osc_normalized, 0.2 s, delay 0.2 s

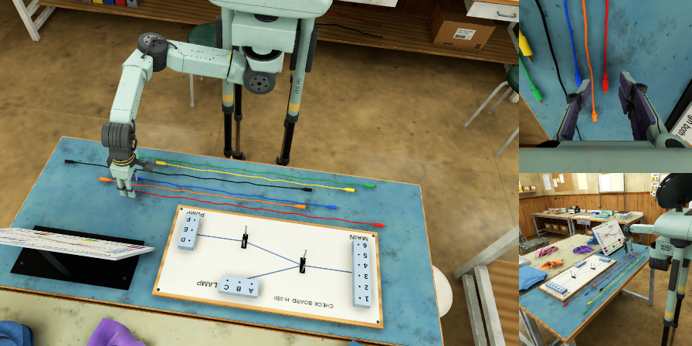R 647 -355 842, 0 -9 -100, 100 0 0, 46. Base. Camera 1247 90 1860, -58 -3 -82, -14 99 5

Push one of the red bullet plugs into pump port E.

[-0.004, 0.005, -0.058, 0.000, 0.000, 0.000, 0.68, 0.000, 0.000, 0.000]
